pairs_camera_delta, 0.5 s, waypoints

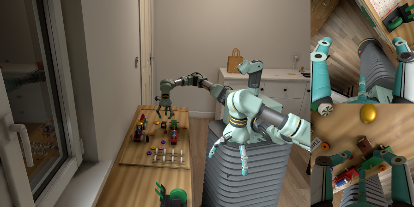R 75 93 1849, 1 92 38, 95 -13 29, 60, tips 0 -38 147, 33 18 147, -33 19 147. L 299 211 952, 0 92 39, -96 -11 27, 142, tips 0 82 147, 71 -41 147, -71 -41 147. Base. Camera 1697, 0 -92 -39

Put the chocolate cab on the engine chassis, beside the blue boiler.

R: position x=-7 y=+25 z=+35 rotation rx=+0.3 ry=-2.7 rz=-0.6 grip=+1 thumb thumb_x=+0 thumb_y=+0 thumb_z=+0 index index_x=+0 index_y=+0 index_z=+0 middle middle_x=+0 middle_y=+0 middle_z=+0 | L: position x=+0 y=+0 z=+0 | base forward=+0 left=+0 turn_left=+0.0
